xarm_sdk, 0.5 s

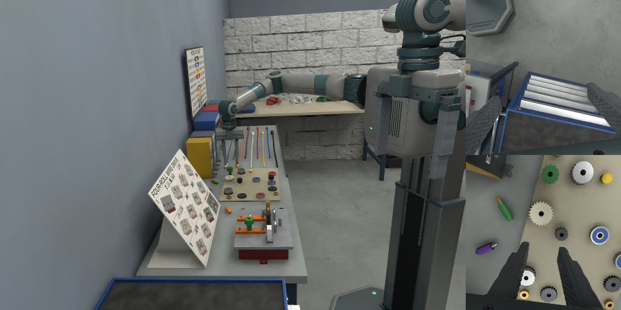R 567 -490 123, 0 0 -100, -97 25 0, 43. L 509 490 449, 0 0 -100, 0 100 0, 128. Base. Camera 994 969 684, -27 -91 -33, -95 30 -5
right.set_servo_cartesian([567.0, -489.6, 123.0, 179.9, 0.3, -104.5])
right.set_gripper_position(286)
left.set_servo_cartesian([509.4, 490.3, 449.2, -179.9, -0.1, -180.0])
left.set_gripper_position(850)
base.move(0.0, 0.0, 0.0)

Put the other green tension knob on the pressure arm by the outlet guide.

right.set_servo_cartesian([544.2, -599.9, 91.3, 180.1, -0.1, -107.0])
left.set_servo_cartesian([509.7, 489.9, 449.4, -179.9, 0.0, -180.0])
base.move(0.1, 0.1, 0.0)
